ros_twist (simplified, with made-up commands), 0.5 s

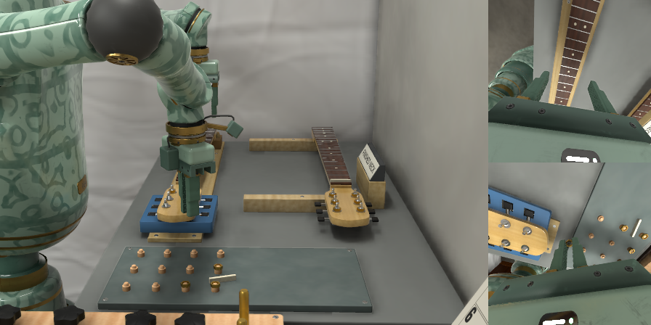R 375 -130 69, 1 0 -100, 55 -84 1, 12. L 343 313 141, 0 1 -100, 100 0 0, 75. Base. Camera 502 -1183 469, -3 96 -29, 100 3 -1

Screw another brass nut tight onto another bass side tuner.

right_twist: {linear: {x: -0.015, y: 0.179, z: 0.015}, angular: {x: -0.01, y: 0.00, z: 0.69}}
right_gripper: {position: 0.000}
left_twist: {linear: {x: 0.000, y: 0.000, z: 0.000}, angular: {x: 0.00, y: 0.00, z: 0.00}}
left_gripper: {position: 0.075}
cmd_vel: {linear: {x: 0.000, y: 0.000}, angular: {z: 0.000}}
